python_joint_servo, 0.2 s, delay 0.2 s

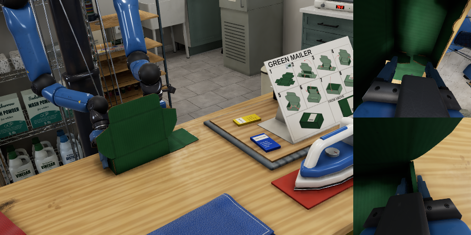R joints -25 -1 91 -31 -57 25, 546 -105 936, 68 -16 -71, 5 -96 27, 29. L joints -14 15 91 0 -106 -72, 509 105 983, 0 0 -100, -100 -6 0, 76. Torso joints 830. Base. Camera 1638 -348 1624, -81 38 -44, 47 87 -11
right.servo_j([-0.436, -0.017, 1.592, -0.543, -0.994, 0.443])
right.gripper.move(0.029)
left.servo_j([-0.251, 0.258, 1.592, 0.001, -1.848, -1.262])
left.gripper.move(0.076)
torso.move(0.830)
base.move(0.000, 0.000, 0.000)

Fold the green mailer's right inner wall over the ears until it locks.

right.servo_j([-0.425, -0.034, 1.620, -0.522, -0.972, 0.435])
right.gripper.move(0.026)
left.servo_j([-0.254, 0.255, 1.596, -0.001, -1.853, -1.261])
left.gripper.move(0.077)
